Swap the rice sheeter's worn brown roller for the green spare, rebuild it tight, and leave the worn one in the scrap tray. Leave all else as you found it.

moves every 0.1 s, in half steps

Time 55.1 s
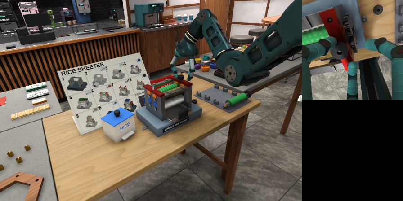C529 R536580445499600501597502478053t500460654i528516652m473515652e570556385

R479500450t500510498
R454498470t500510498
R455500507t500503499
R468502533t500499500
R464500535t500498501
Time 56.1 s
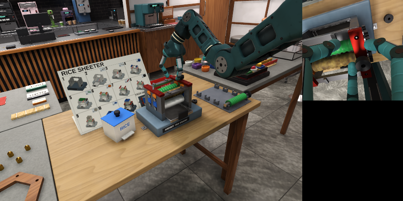C529 R524580450500600500598500479048t500468653i527516653m472516653e564549390

R551500516i501501500
R550500526m506497499
R552500506m509495498
R550502473m510494497
R520502456m503498499
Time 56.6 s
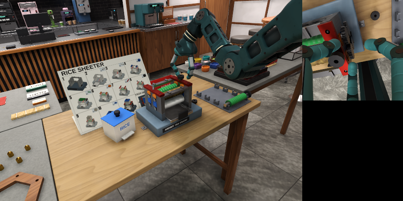C529 R538580450499600500598501478047t500468653i528516653m473516652e571552389

R486498454m499500500
R483500448
R493502438
R479500447t500510498
R452498469t500510497
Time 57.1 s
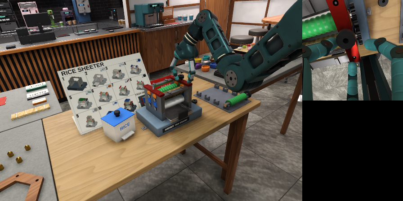C529 R534580438499600501598501478049t500466653i528516653m472516652e570558382

R453498506t500503499
R468502536t500499500
R464500538
R453502530
R469502539i493496498
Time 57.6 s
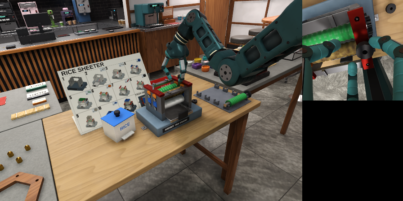C529 R526579443500600500597500478052t500468652i534520654m472516652e564553386

R497500555i492495498
R529496539i497498499
R546498513
R551500516i501501500
R550500526m505497499
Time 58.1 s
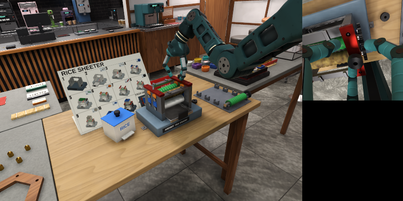C529 R528579450499600500598501479052t500468652i527516652m466520653e566550391

R551500504m509495498
R549502472m509495498
R517502456m503498499
R478498460m500500501
R455500474
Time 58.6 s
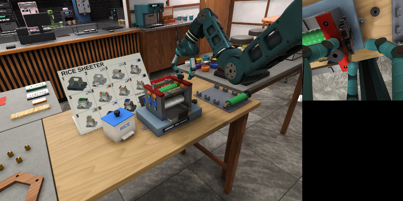C529 R536579447499600501597501478050t500464653i528516652m473515652e570554387

R459500486
R474498498m499500500
hold
hold
R503500503
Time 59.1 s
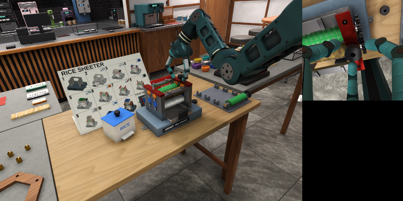C529 R530579445499600500598501479048t500468652i528516652m472516653e567554387

R504498498
R515498495
R528500491
R530500477
R522500463
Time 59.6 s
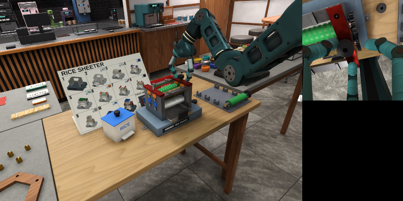C529 R534579443499600501598501479052t500462653i528516652m472516653e570556385

R488502458t500506499
R454502470t500508499
R452498504
R468500531t500501500
R464498535t500499500
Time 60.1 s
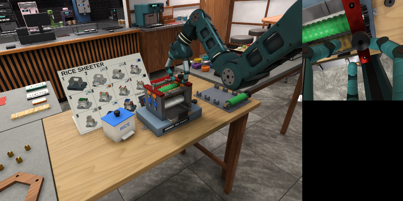C529 R529579439500600500598500478049t500469652i531518653m472516653e566556384

R453500527i495497500
R470502540i492495499
R497500555i491495499
R528498537i497498499
R546498513
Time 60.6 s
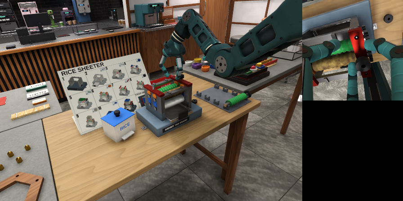C529 R524579450499600500598501479047t500468652i527515652m471517653e564549390

R551500516i501501500
R552500527m505497499
R551502504m508495498
R547502470m509495498
R519502454m502499499
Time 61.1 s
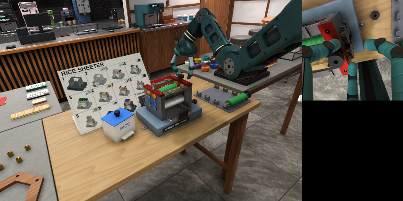C529 R538580450499600500598501479047t500468652i527516652m473516652e571552389

R487498455
R483500448m499501501
R496504444497498497500
R480502457t500509498
R456500477t500508498
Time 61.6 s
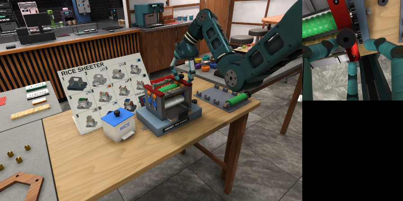C529 R534579438500600501598501479048t500467653i527516652m472516653e569558382

R456500511t500502500
R476500537t500499500
R498500542
R512502531t500499500
R513500515
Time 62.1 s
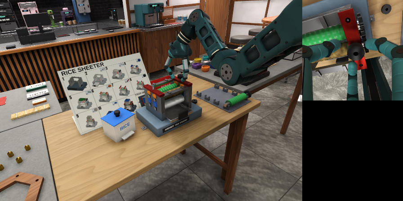C529 R530579445500600500598500479048t500468652i528516653m472516653e567554386

R507498504
hold
R500500500
Rt500502501i497498500m503498500
Rt500508501i493496500m508495500
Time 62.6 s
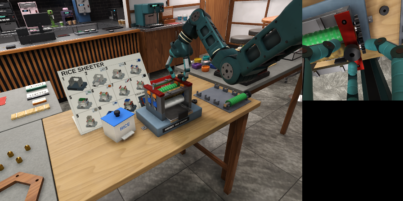C529 R531579445500600500598500479047t500468652i527516653m473516653e567553387

Rt500512500i489494500m511493500
Rt500503499i498499499m503498499
Rt500506498i492496497m508496497
R500500500t500504500i496498500m503498500
Rt500503499i497498499m504498499
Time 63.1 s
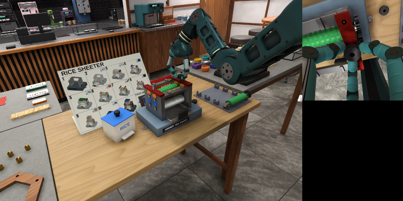C529 R531579445500600500598500479027t500478652i519511651m482510652e567553387

Rt500506497i493496497m508495496
Rt500510495i488493493m514492492
Rm513493493
Ri489494495m512493494
hold
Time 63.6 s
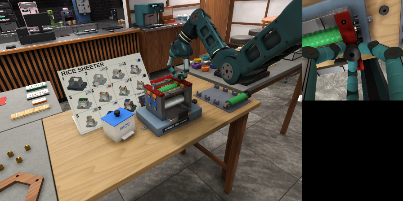C529 R531579445500600500598500479023t500479652i517510651m484509651e567553387

R500498500
R500488500
R504478501
R527480506500504500500
R551492513500510500500
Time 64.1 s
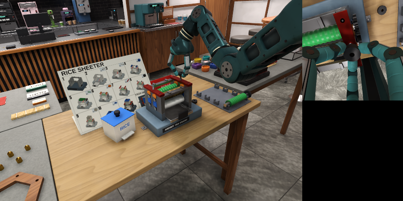C529 R531576446500600500598500479023t500479652i517510651m484509651e568553388

R570514514500512500500
R574538512500514500500
R564570505500516500500
R550592500500516500500
R538606495501514499500
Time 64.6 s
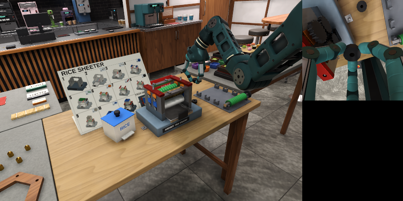C529 R550589448499600500594501465023t500479652i517510651m484509651e577559383

R532608495501512499500
R531608494500510500500
R534606493500510500500
R532590495501510499500
R530570498501508499500
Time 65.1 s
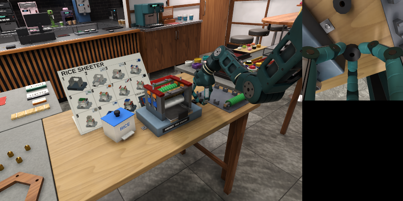C529 R558617447500600500590500456023t500479652i517510651m484509651e582566374

R517548500
R506532500
R501516499
hold
hold
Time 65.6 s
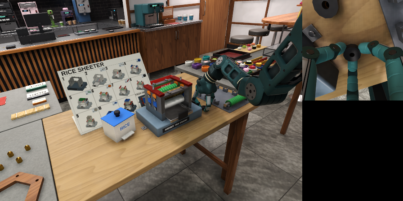C529 R561625447500600501589500454023t500479652i517510651m484509651e583566373

hold
Rt500507497i492495496m508494496
Rt500502499i497498499m503498499
Rt500499500i501500500m499500500
Rt500499500i501501500m499501500
Rt500498500i502501500m499501500
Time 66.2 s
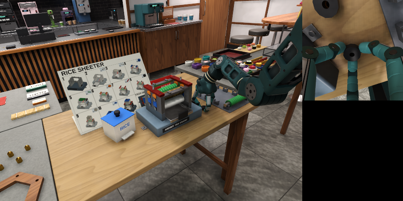C529 R561625447500600500589500454028t500477652i519511651m482511652e583566373

Rt500498500i502501500m498501500
Rt500494500i505503500m494503500
Rt500491500i509505500m490506500
Ri508505501
hold
Rt500498501
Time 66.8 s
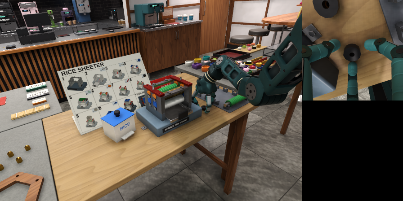C529 R561625447500600500589500454048t500467652i528516652m472516652e583566373

hold
R500496500
R499480501m499500501
R499460501
R497438500
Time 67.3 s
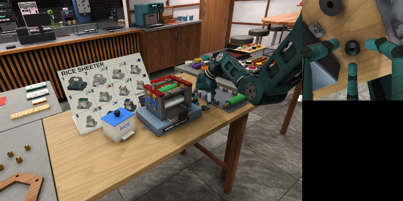C529 R561619447500600501589500454050t500466653i529516652m471517653e583566373

R496424499
R493428499
R492442500500498500500
R493468502
hold
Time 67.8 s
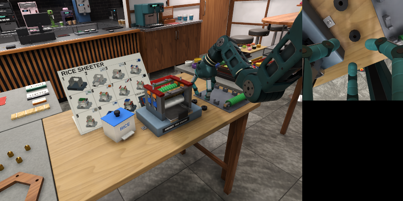C529 R559605447500600501589500455051t500466653i529516652m471517653e582565375

R500500500
hold
Ri501501501
Rt500492502i507504502m494504502
Rt500476504i521512504m480512504
Rt500462502i534520502m466520502
Rt500463498i536521497m464521497
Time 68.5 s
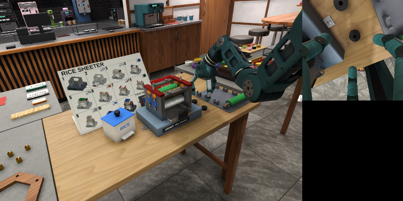C529 R559605447500600501589500455095t500443657i548528657m452528657e582565375

Rt500472495m475515495
Ri513507496
Rt500493498
Ri502501500
Rt500500501
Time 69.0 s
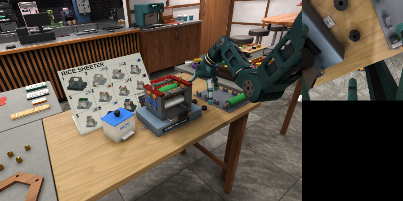C529 R559605447500600501589500455148t500415652i573542652m428542652e582565375

Rt500501500
R500496500t500506500i497498500m503498500
R497476500t500511500i492496500m508496500
R493452502500502500500t500512500i490494500m511494500
R487438502t500510500i490494500m510494500
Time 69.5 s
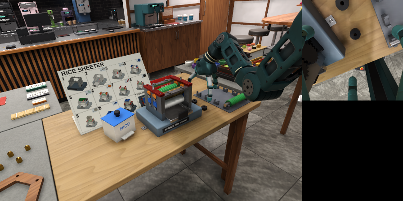C529 R558600447500600501589500455134t500426653i566538653m435538653e582564377

R480436503t500506500i491495500m510494500
R473438502t500505500i491495500m510494500
R466442501t500505500i490495500m510494500
R458448498499500501500t500506500i490495500m510494500
R453454494t500507500i490494500m510494500
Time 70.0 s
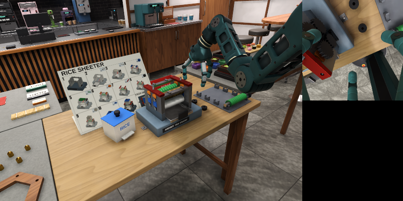C529 R552585447500600501589500454107t500435653i553530653m449530653e577559382

R447458489t500508500i490494500m510494500
R442466483t500508500i490494500m510494497
R440474479t500509500i490494495m510494492
R441480475t500509500i490494490m510494489
R441484472t500509500i490494486m509495487
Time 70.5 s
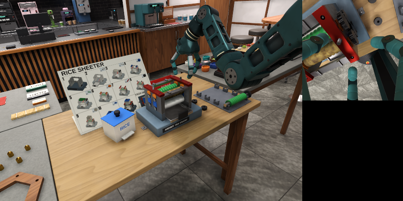C529 R536576442500600500589500454070t500449653i535520648m467519645e569557384

R440488471t500512493i496498493m504498493
R438494469500502500500t500512489i497498493m503498495
R440500468t500511486i498499496
R440504468t500508494i497499498m502499498
R440506468t500503502i495497497m505497498
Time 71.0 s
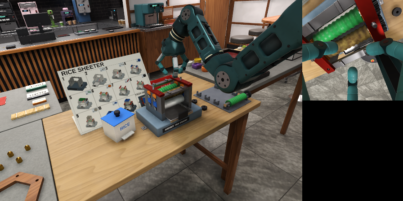C529 R519574434500600500589500454049t500466639i528516637m473516636e560557380

R440510468t500499501i500500499m499500500
R441514469t500501496i500500499m499501501
R441520472t500502497i498499499m501499499
R443522473t500501498i501501501m499501501
R444526477t500500498m499501500
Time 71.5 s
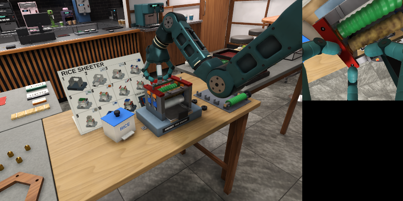C529 R505578427500600500589500454045t500468639i526515635m474515636e553557374

R450528483499498501500
R470528491
R491526497
R501526499
R501522499
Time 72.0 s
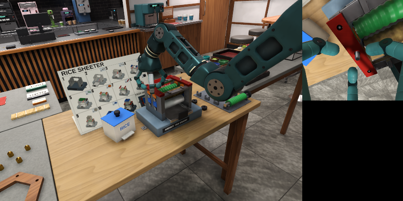C529 R497586424500600499589500454047t500468637i528516637m472516636e551558371

R500512500
hold
hold
Rt500502500i497499500m502499500
R500502500t500508500i493496500m507496500
